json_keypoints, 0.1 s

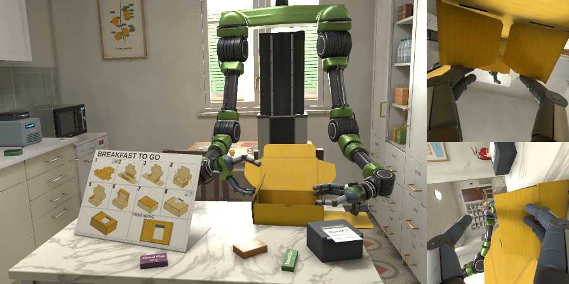R 562 -110 1014, 29 92 -27, -8 -25 -96, 91, tips 0 -55 145, 12 54 147, -12 53 146. L 545 114 944, -5 -99 -12, 99 -4 -10, 76, tips 0 47 145, 12 -46 146, -12 -46 147. Base. Camera 1841 -29 1381, -97 -17 -18, -16 99 -4
{"right": {"points": [527.0, -220.0, 1045.7, 566.4, -95.6, 1067.2, 557.5, -124.0, 960.0], "thumb": [0.0, -54.8, 145.1], "index": [11.5, 54.4, 146.5], "middle": [-11.5, 52.6, 146.5]}, "left": {"points": [551.2, 232.8, 959.3, 592.4, 111.9, 939.6, 496.8, 116.0, 949.2], "thumb": [0.0, 47.3, 145.5], "index": [11.5, -46.4, 146.4], "middle": [-11.5, -45.7, 146.8]}, "base": [0.0, 0.0, 0.000]}

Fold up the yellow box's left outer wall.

{"right": {"points": [527.7, -207.8, 1044.7, 567.1, -83.7, 1066.6, 558.5, -111.2, 960.0], "thumb": [0.0, -55.0, 145.1], "index": [11.5, 54.5, 146.6], "middle": [-11.5, 50.9, 147.1]}, "left": {"points": [549.9, 232.0, 956.2, 591.1, 111.0, 936.7, 495.4, 115.2, 946.1], "thumb": [0.0, 46.6, 145.5], "index": [11.5, -45.6, 146.5], "middle": [-11.5, -46.1, 146.8]}, "base": [0.0, -0.1, 0.000]}
